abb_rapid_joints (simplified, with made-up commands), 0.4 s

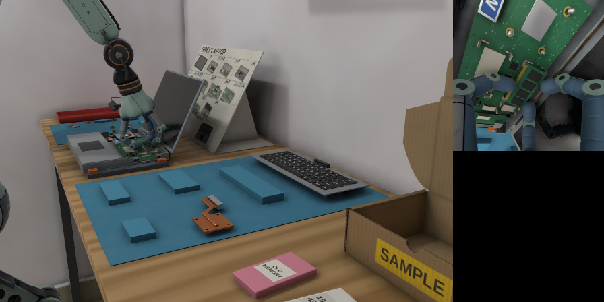R joints 6 12 127 7 17 -13, 411 -41 26, 25 -1 -97, 97 1 25, 35, tips 0 -28 133, 22 13 132, -20 13 132. Torso joints 210. Base. Camera 99 -1183 345, 41 87 -28, 90 -43 -2
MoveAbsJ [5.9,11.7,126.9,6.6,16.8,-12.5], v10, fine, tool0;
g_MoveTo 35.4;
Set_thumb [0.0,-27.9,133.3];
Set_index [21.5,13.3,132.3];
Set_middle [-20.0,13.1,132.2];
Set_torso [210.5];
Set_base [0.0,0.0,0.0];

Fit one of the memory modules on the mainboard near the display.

MoveAbsJ [5.9,11.7,127.0,6.8,16.6,-12.8], v10, fine, tool0;
g_MoveTo 40.3;
Set_thumb [0.0,-31.0,133.4];
Set_index [24.6,14.8,132.4];
Set_middle [-23.0,14.6,132.3];
Set_base [0.0,-0.1,0.0];
